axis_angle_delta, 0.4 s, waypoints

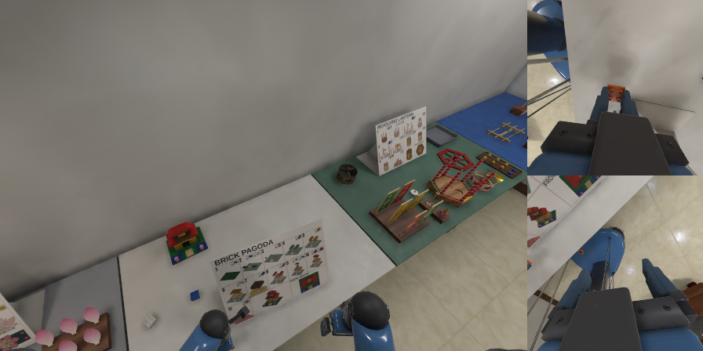R 232 -221 218, 0 0 -100, -3 -100 0, 94. L 234 129 54, 0 0 -100, 90 44 0, 24. Base. Camera 110 0 991, 68 0 -73, 0 -100 0

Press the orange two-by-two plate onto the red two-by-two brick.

right position: 0.0 0.0 0.0
left position: 2.0 1.2 10.5; rotation: 0.21 0.97 0.08 0.2; gripper: 0.0
base: 0.0 0.0 0.0
